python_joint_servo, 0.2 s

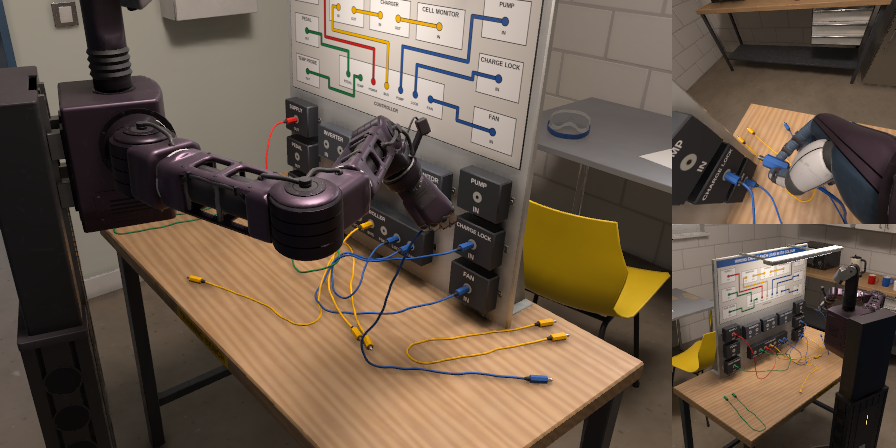R joints 88 64 -85 116 55 -80 149, 544 -251 1078, 55 45 -71, 24 -89 -38, 3, tips 13 29 104, 14 51 105, 6 38 53, -8 36 47, -18 35 42. Torso joints 711. Base. Camera -8 -1106 1568, 34 83 -45, 93 -38 0
arm.servo_j([1.542, 1.123, -1.489, 2.027, 0.966, -1.398, 2.604])
arm.gripper.move(0.003)
arm.move_thumb(0.013, 0.029, 0.104)
arm.move_index(0.014, 0.051, 0.105)
arm.move_middle(0.006, 0.038, 0.053)
arm.move_ring(-0.008, 0.036, 0.047)
arm.move_little(-0.018, 0.035, 0.042)
torso.move(0.711)
base.move(0.000, 0.000, 0.000)

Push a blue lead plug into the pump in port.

arm.servo_j([1.540, 1.120, -1.490, 2.026, 0.958, -1.398, 2.606])
arm.gripper.move(0.000)
arm.move_thumb(0.014, 0.036, 0.102)
arm.move_index(0.014, 0.041, 0.102)
arm.move_ring(-0.009, 0.035, 0.047)
